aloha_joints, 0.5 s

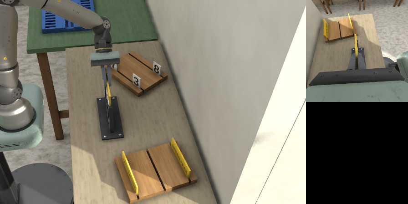R joints -49 10 -36 120 -39 69 -57, 422 -43 201, 0 -68 -73, -100 0 0, 5. Torso joints 456. Camera 348 -1098 1170, 17 68 -71, 98 -20 4
[-0.861, 0.173, -0.635, 2.095, -0.682, 1.196, -0.997, 0.05, 0.456]

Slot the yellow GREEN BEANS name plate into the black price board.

[-0.853, 0.260, -0.622, 2.139, -0.696, 1.116, -0.920, 0.00, 0.456]
